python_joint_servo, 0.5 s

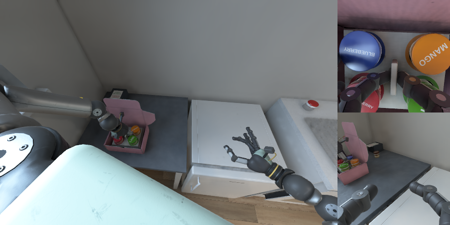R joints -9 46 -10 116 -42 15 124, 460 -112 248, 39 90 -20, 92 -40 0, 44, tips 0 -32 145, 23 103 129, 0 30 147, -23 103 129. L joints 82 86 -127 121 -37 -32 -140, 350 436 76, 24 9 -97, 32 -95 0, 3, tips 0 11 145, 23 -79 145, 0 -9 146, -23 -78 145. Torso joints 915. Base. Head 26 52. Camera 121 34 784, 55 27 -79, 44 -90 0
right.servo_j([-0.155, 0.802, -0.166, 2.029, -0.727, 0.261, 2.156])
right.gripper.move(0.044)
right.move_thumb(0.000, -0.032, 0.145)
right.move_index(0.023, 0.103, 0.129)
right.move_middle(0.000, 0.030, 0.147)
right.move_ring(-0.023, 0.103, 0.129)
left.servo_j([1.424, 1.498, -2.214, 2.111, -0.648, -0.567, -2.438])
left.gripper.move(0.003)
left.move_thumb(0.000, 0.011, 0.145)
left.move_index(0.023, -0.079, 0.145)
left.move_middle(0.000, -0.009, 0.146)
left.move_ring(-0.023, -0.078, 0.145)
torso.move(0.915)
base.move(0.000, 0.000, 0.000)
head.move(0.454, 0.909)

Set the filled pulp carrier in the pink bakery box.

right.servo_j([-0.156, 0.803, -0.166, 2.029, -0.727, 0.261, 2.156])
right.move_thumb(0.000, -0.033, 0.145)
left.servo_j([1.326, 1.409, -2.252, 2.020, -0.486, -0.568, -2.472])
left.gripper.move(0.000)
left.move_thumb(0.000, -0.001, 0.139)
left.move_middle(0.000, 0.009, 0.138)
head.move(0.453, 0.908)
